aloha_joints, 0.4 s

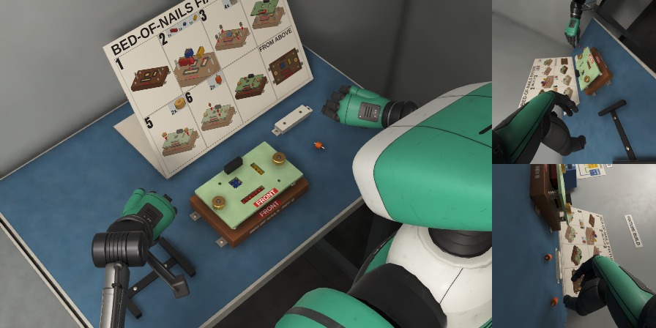R joints 83 95 -123 128 -49 -33 79, 440 -336 50, 70 -32 -64, 64 69 35, 17, tips 15 25 125, 15 69 126, 7 44 74, -10 41 66, -21 39 60. L joints 50 70 -50 123 82 -49 -42, 462 164 140, 44 1 -90, -17 98 -7, 46, tips 15 -17 124, 24 -78 126, 6 -78 126, -10 -40 66, -22 -39 60. Torso joints 312. Camera -102 498 1156, 42 -43 -80, -73 -68 -1
[0.875, 1.221, -0.871, 2.147, 1.435, -0.850, -0.737, 0.48, 0.015, -0.017, 0.124, 0.024, -0.078, 0.126, 0.006, -0.078, 0.126, -0.010, -0.040, 0.066, -0.022, -0.039, 0.060, 1.455, 1.654, -2.142, 2.236, -0.864, -0.576, 1.376, 0.18, 0.015, 0.025, 0.125, 0.015, 0.069, 0.126, 0.007, 0.044, 0.074, -0.010, 0.041, 0.066, -0.021, 0.039, 0.060, 0.312]

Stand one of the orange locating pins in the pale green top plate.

[0.876, 1.221, -0.871, 2.146, 1.434, -0.850, -0.737, 0.48, 0.014, -0.016, 0.125, 0.024, -0.078, 0.126, 0.006, -0.078, 0.126, -0.010, -0.040, 0.065, -0.022, -0.039, 0.060, 1.491, 1.713, -2.120, 2.129, -1.460, -0.272, 1.767, 0.18, 0.015, 0.024, 0.125, 0.015, 0.069, 0.126, 0.007, 0.044, 0.073, -0.010, 0.041, 0.066, -0.021, 0.039, 0.060, 0.312]
